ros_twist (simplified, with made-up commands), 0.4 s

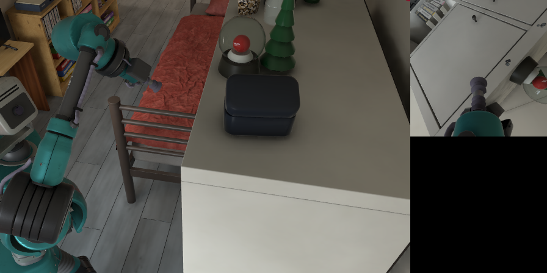R 304 -226 1468, 68 -16 -71, 70 43 57, 40. Camera 20 -769 1901, 44 58 -68, 81 -58 3

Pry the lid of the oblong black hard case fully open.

twist: {linear: {x: 0.070, y: -0.089, z: 0.078}, angular: {x: 0.52, y: -0.97, z: -1.16}}
gripper: {position: 0.040}
